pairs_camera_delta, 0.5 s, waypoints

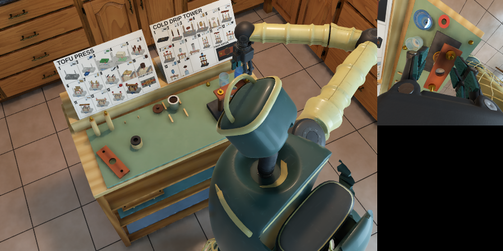R 242 -254 1825, 5 55 83, 60 65 -47, 62. Base. Camera 1627, -6 -55 -83

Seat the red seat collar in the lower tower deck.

position x=+58 y=-33 z=+34 rotation rx=+0.9 ry=+11.4 rz=+16.5 grip=+4 | base forward=+0 left=+0 turn_left=+0.0
